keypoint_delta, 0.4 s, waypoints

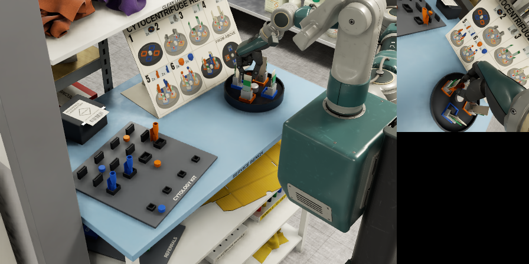R 151 1005 1485, 5 100 -5, -97 6 26, 4, tips 15 33 124, 16 58 126, 6 45 63, -10 43 56, -22 42 51. Base. Camera 1113, 0 64 77, 100 0 0

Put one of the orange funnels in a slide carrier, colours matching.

R510510494482502509491499507t501510497i502490497m500499500r500500500l500500500 B500500500
